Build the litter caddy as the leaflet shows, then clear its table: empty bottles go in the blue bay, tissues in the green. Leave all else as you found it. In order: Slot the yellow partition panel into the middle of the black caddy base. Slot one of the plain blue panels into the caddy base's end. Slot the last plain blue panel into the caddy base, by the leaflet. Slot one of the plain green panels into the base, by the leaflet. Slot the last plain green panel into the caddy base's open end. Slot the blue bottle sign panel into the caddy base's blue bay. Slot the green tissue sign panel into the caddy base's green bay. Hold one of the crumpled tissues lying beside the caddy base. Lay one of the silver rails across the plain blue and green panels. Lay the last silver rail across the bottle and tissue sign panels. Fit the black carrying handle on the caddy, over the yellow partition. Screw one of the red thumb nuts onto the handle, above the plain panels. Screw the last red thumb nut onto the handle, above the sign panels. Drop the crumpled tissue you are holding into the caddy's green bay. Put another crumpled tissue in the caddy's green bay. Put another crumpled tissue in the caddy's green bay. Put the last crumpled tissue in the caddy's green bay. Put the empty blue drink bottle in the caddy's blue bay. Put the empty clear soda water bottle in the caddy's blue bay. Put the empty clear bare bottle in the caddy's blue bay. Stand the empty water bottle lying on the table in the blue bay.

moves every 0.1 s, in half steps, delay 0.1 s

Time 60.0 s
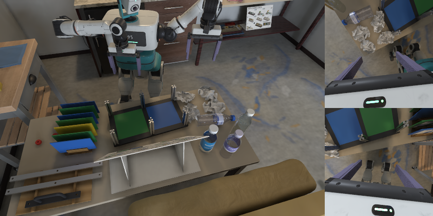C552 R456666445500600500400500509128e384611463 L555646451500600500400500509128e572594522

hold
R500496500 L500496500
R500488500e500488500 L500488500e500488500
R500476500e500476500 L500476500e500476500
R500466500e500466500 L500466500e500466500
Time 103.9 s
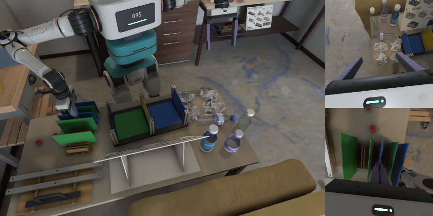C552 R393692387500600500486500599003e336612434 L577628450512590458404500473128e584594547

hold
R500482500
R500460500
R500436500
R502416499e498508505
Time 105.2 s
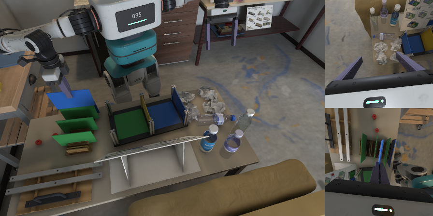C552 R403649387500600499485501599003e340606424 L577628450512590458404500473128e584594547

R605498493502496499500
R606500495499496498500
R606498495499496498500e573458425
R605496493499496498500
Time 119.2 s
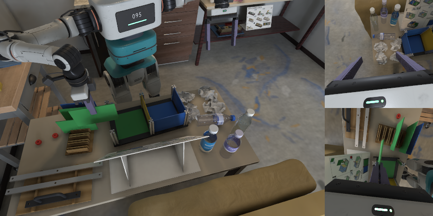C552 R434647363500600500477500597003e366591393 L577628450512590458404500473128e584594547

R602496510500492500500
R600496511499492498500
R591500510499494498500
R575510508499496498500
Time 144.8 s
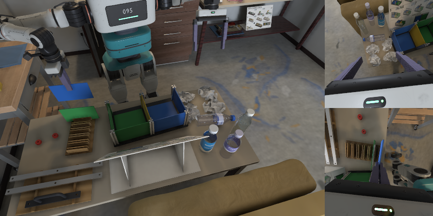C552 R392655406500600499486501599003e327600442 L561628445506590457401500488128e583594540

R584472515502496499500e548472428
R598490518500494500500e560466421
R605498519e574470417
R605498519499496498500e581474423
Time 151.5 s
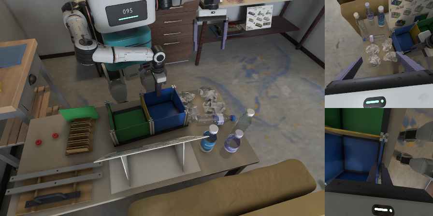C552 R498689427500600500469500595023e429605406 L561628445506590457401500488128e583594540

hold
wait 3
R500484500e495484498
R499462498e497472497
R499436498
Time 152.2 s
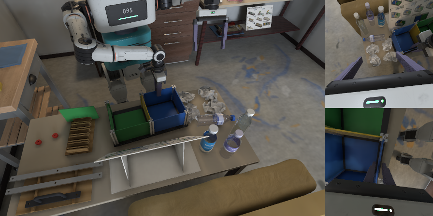C552 R498687427500600500469500595024e428603406 L561628445506590457401500488128e583594540

R497420499500500500503
R482422494
R461436490500502500500
R436460481502504499500
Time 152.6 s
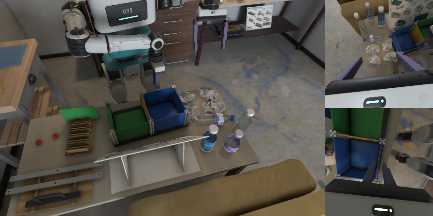C552 R496671426500600499469501595027e425595405 L562628445506590457401500488128e583594540

R414484475503504501500
R404496472501504502500
R402500471501504502500
R400500472501504502500
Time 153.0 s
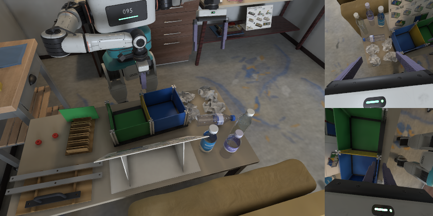C552 R477667420501600500472501596027e407592400 L561628445506590457401500488128e583594540

R400500472501506502500
R400502472e394496511
R399502470501504502500
R400500472501506502500
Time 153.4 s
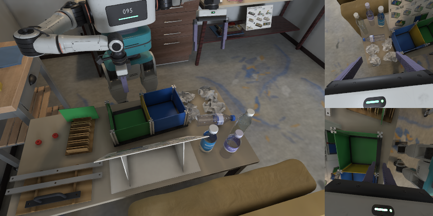C552 R457667415501600500475500597027e383592401 L561628445506590457401500488128e583594540

R400500472
R400500472501504502500
R400500472501506502500
R399500470
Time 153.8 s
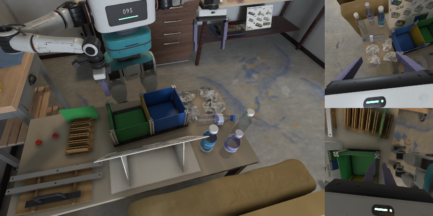C552 R432667408501600501479500598027e360594409 L561628445505590457401500488128e583594540

R399500470499504503500
R402500471498506501500
R402502471500506500500
R404504472501504502500
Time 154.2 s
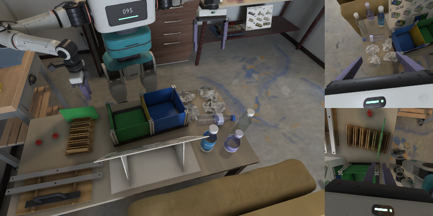C552 R410667401501600500482500598027e340597423 L561628445505590457401500488128e583594540

R412510476501504502500
R436528481
R459546489
R481546495
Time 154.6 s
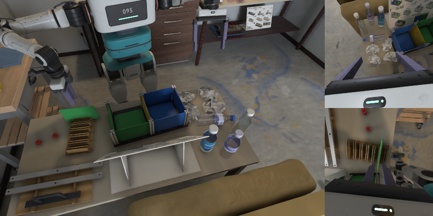C552 R394671396501600501485500599027e330600436 L561628445506590457401500488128e583594540

R495534498
R502516499
hold
R500500500
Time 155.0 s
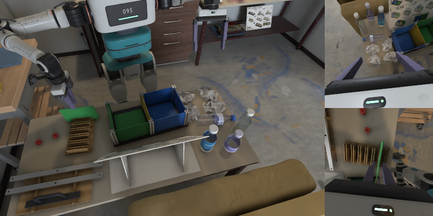C552 R392678396500600500485500599027e330601437 L561628445506590457401500488128e583594540

hold
R500504500
R501518502500502500500
R502534504
R501542502498502501500
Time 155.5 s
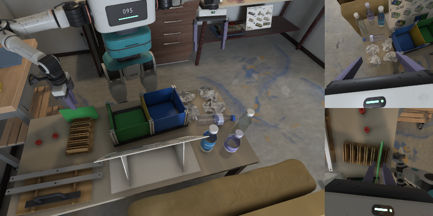C552 R392680396500600500485500599027e330601437 L561628445506590457401500488128e583594540

R501544502
R501540502
R500532500500500500473
R500520500
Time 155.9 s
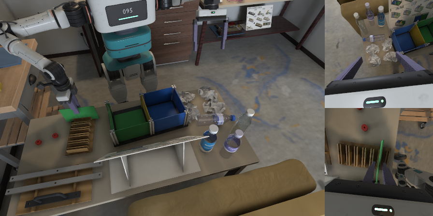C552 R392689397500600500486500599027e331602436 L561628445506590457401500488128e583594540

R499510498
hold
hold
hold
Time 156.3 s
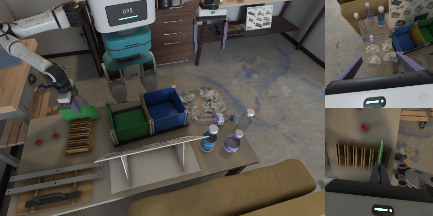C552 R392692396500600500486500599003e331603435 L561628445506590457401500488128e583594540

hold
hold
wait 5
R502480499
R502458499
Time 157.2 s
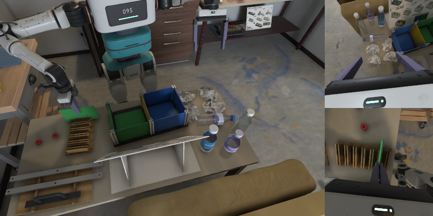C552 R392691396500600500486500599003e331603435 L561628445506590457401500488128e583594540

R499434498
R499414498
R501402502
R501396502
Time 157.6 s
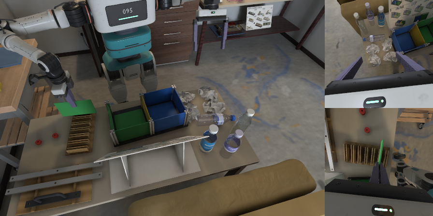C552 R392675396500600500486500599003e330601437 L561628445506590457401500488128e583594540

R505396502
R514404503
R538424508500498500500e522476465 Le498500501
R564448515500494500500e535468453
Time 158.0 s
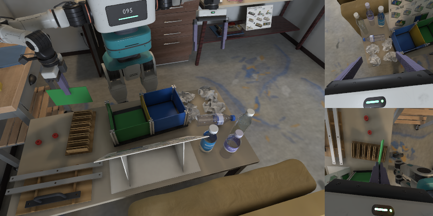C552 R395653397500600500486501599003e330599436 L561628445506590457401500488128e583594540

R584472519501492502500
R596490523502492499500
R604496526501492497500
R604496526499492498500
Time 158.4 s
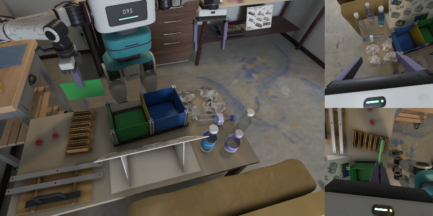C552 R414648402499600500480500598003e341592424 L561628445506590457401500488128e583595540

R606496526499492498500
R606496526502492499500e590470446
R603496524502492499500e596468454
R596498523499492498500
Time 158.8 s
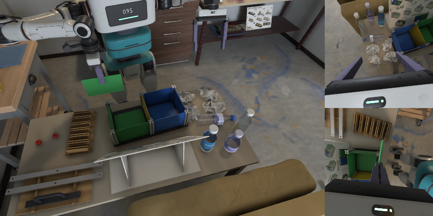C552 R437647408499600501474499597003e360586410 L561628445506590457401500488128e583595540

R582506520499492498500
R560516514499494498500
R534524508
R512526504
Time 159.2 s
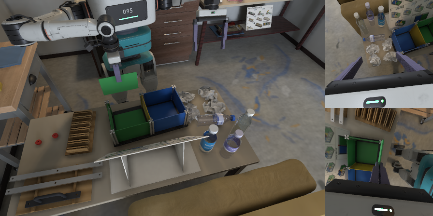C552 R453649412499600500469500595003e378583404 L562628445506590457401500488128e583595540

R503518501
hold
hold
hold
R500502500
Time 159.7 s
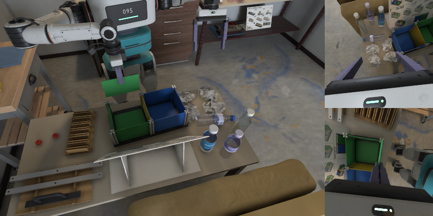C552 R454652412500600500469500595003e379585403 L561628445506590457401500488128e583595540

R498506501500498500500
R499510503
R499510503
R500510500
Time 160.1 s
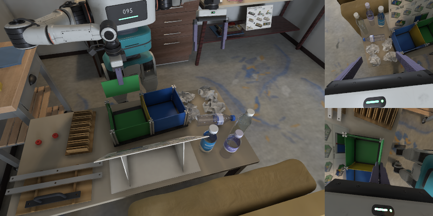C552 R453654412500600500469500595003e379585403 L561628445506590457401500488128e583595540

R500510500
R500512500
R500512500
R500510500
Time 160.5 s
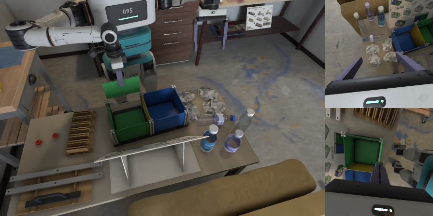C552 R453656412500600500469500595003e379586402 L561628445506590457401500488128e583595540

R500510500
R500510500
R500510500
R500510500
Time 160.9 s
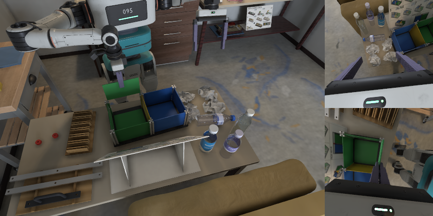C552 R453659412500600500469500595003e379588402 L561628445506590457401500488128e583595540

R500510500
R500510500
R500510500
R500510500
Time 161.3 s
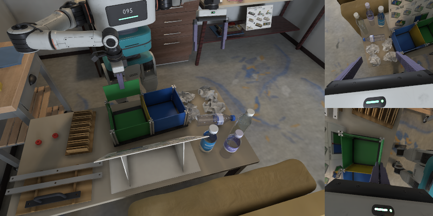C552 R453661412500600500469500595003e379589402 L561628445506590457401500488128e583595540

R500510500
R500508500
hold
hold
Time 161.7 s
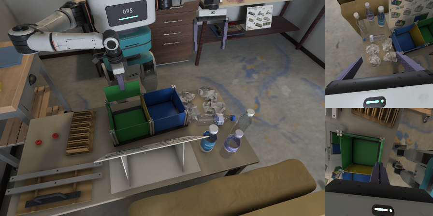C552 R453663412500600500469500595003e379590402 L561628445506590457401500488128e583595540

hold
R500514500
R500530500
R500546500
R500556500e503520497
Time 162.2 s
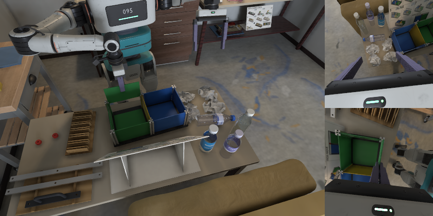C552 R453666412500600500469500595003e380592401 L561628445506590457401500488128e583595540

R500560500
R500558500
R500554500
R500548500
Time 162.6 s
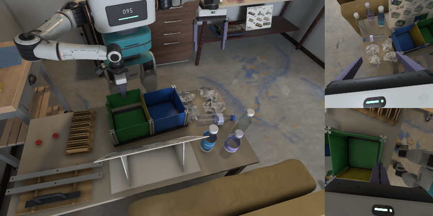C552 R453679412499600500469500595003e381597401 L561628445506590457401500488128e583595540

R500536500
R500524500
R500516500
R500512500
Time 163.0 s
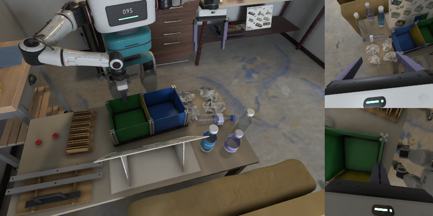C552 R453688412500600500469500595003e382601400 L561628445506590457401500488128e583595540

hold
R500502500
hold
hold
R498500501500500500521
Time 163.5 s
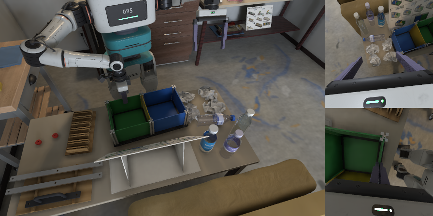C552 R454689412500600500469500595003e382602400 L561628445506590457401500488128e583595540

hold
R500500500
hold
hold
hold
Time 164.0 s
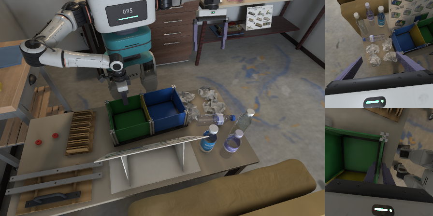C552 R453689412500600500469500595024e382602400 L561628445506590457401500488128e583595540

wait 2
R500482500 L500484500
R497462497 L498470501500496500468
R483444485 L493476499504488500500e502480480
R469434472 L490494498507480501500
